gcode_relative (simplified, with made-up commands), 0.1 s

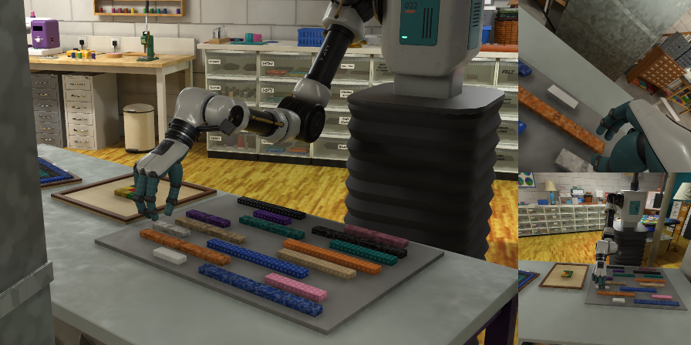R 616 -313 901, 9 -2 -100, 98 -16 9, 26, tips 15 26 124, 24 67 126, 6 67 125, -10 40 66, -22 39 60. Base. Camera 1543 470 1316, -82 -50 -27, -52 86 0

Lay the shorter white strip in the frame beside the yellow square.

G91 G1 X15.4 Y16.7 Z-1.0 A0.0 B1.1 C0.2 S26.0
